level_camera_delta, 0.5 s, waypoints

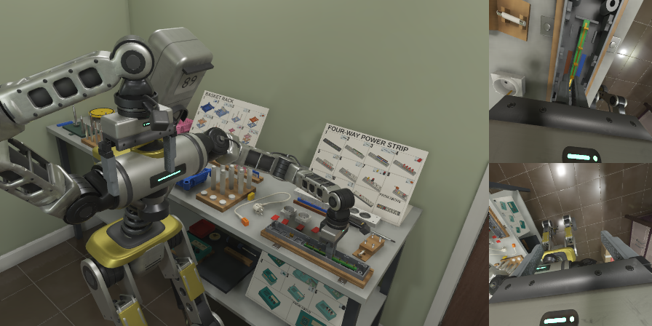R -166 322 569, 0 100 0, -64 0 -77, 110. L 316 765 897, 0 100 0, -62 0 -79, 6. Base. Camera 793, 2 45 89, 100 -5 0

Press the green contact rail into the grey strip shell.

L499506500500500500494 B500500500
